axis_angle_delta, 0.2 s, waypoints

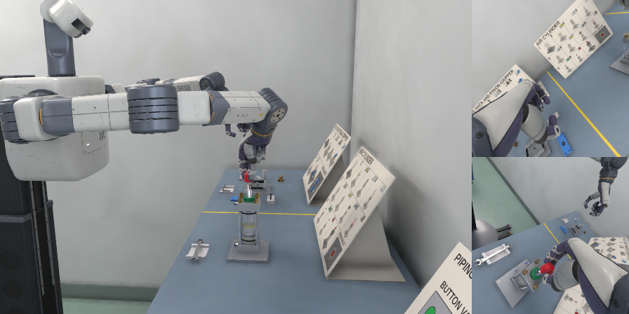R 561 5 229, -1 -1 -100, -39 92 -1, 18, tips 16 29 124, 24 62 125, 6 63 126, -10 43 56, -22 42 50. L 501 370 271, 0 -1 -100, -98 17 0, 14, tips 18 -26 107, 18 -68 108, 6 -43 74, -10 -41 66, -21 -39 60. Base. Camera 644 -1139 517, -10 97 -20, 99 10 -1

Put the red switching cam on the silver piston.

right position: 0.0 0.0 0.0; rotation: -0.24 -0.26 -0.93 0.1; gripper: 0.3; thumb: 0.2 1.5 -0.4; index: -0.1 -0.7 -0.2; middle: -0.1 -0.6 -0.3; ring: 0.0 0.0 0.0; little: 0.1 0.0 0.0
left position: 0.0 0.0 0.0; gripper: 1.5; thumb: 0.0 0.1 0.1; index: -0.1 -0.1 0.2; middle: 0.0 0.0 0.0; little: 0.1 0.0 -0.1
base: 0.0 0.0 0.0
